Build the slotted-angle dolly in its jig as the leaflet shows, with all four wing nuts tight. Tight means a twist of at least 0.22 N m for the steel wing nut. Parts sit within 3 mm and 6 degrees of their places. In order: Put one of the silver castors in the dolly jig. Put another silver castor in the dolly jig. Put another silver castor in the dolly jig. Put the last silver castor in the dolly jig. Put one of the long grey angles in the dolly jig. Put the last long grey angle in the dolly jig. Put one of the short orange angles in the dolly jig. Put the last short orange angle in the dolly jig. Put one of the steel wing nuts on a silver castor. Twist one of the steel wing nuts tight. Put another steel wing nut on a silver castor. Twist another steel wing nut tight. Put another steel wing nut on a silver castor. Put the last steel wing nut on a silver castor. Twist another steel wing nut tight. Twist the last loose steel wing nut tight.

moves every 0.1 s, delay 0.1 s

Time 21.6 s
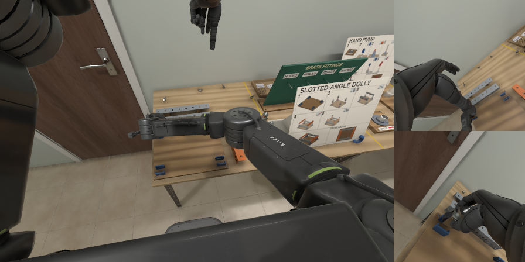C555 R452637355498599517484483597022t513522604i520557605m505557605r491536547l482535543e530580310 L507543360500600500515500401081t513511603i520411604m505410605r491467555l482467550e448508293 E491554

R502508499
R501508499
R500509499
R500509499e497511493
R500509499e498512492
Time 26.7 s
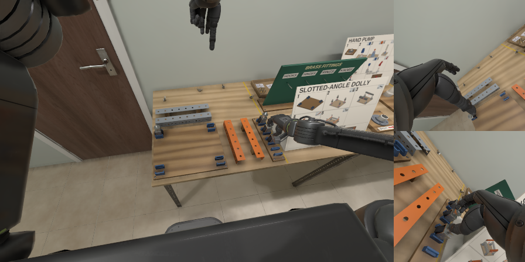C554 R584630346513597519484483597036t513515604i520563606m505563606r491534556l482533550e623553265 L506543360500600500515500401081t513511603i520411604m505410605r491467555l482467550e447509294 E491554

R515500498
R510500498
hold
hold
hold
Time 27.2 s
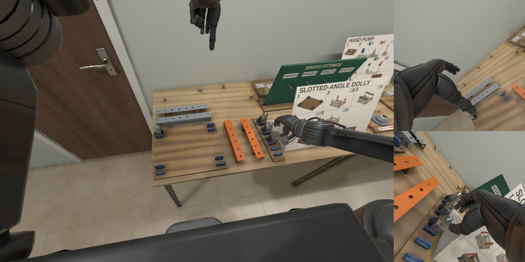C554 R589630345514597520485482597036t513515604i520563606m505563606r491534556l482533550e624552261 L506543360500600500515500401081t513511603i520411604m505410605r491467555l482467550e447509294 E491554

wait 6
R498498499
hold
hold
hold
R499509499t500499500i500501500m500501500
R499518498
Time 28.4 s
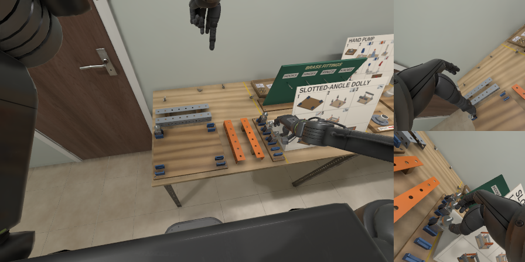C554 R589630346514597520485482597036t513515604i520563606m505563606r491534556l482533550e624552261 L506543360500600500515500401081t513511603i520411604m505410605r491467555l482467550e447509294 E491554

R498527498
R498528499t500503500i499496500m500496500
R498527499t500509500i499494500m500494500
R498522499t500510500e494505518
R499513498t500504500i500494500m500494500e496501512
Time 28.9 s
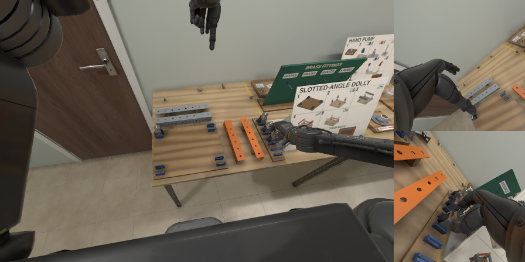C554 R589641345514597520485483597028t513519604i520560606m506560606r491534556l482533550e622555266 L506544360500600500515500401081t513511603i520411604m505410605r491467555l482467550e447509294 E491554

R499505499t500499500i500499500m500499500e497501507
Rt501506498i500496499m500496498r500500499
Rt501514496i499494498m499494497r500500497l501500498
Rt502518495i499492498m499492497
Ri499492498
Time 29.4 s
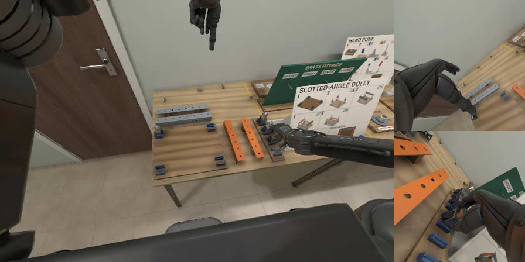C554 R589644345514597520485483597023t513521604i520557605m505557605r491534554l482533549e621556269 L506544360500600500515500401081t513511603i520411604m505410605r491467555l482467550e447509294 E491554

R499493499t502517495m500492497r500500498l501500498
R499482499r500500498
R499469499r500500498l500500498
R499457499
R492453501i499491498r500500498l500500498
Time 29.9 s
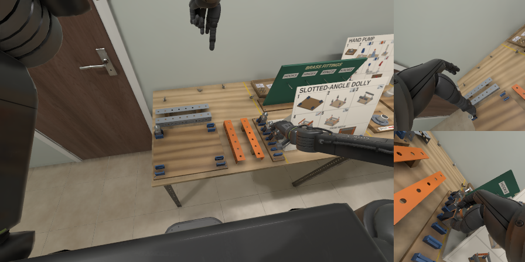C555 R589638345514597520485483597022t513522604i519557605m505557605r492534551l483533546e622554266 L506544360500600500515500401081t513511603i520411604m505410605r491467555l482467550e446509294 E491554

R480455504
R464467509
R450482513t501517495r500501498l500501499
R440494516
R435499517e475503558
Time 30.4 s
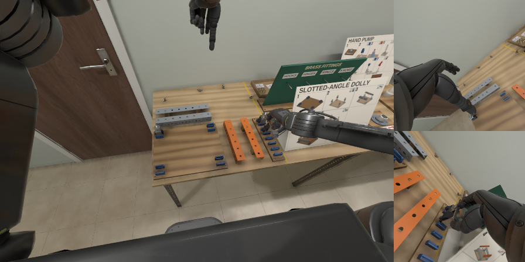C554 R577623349514597520485483597022t513522604i519557605m505557605r492534549l482533544e622552266 L506544361500600500515500401081t513511603i520411604m505410605r491467555l482467550e446509294 E491554

R434501516
R435500516
R435501516m500492498r500501499l500501499
R434501516
R434501516e451508549
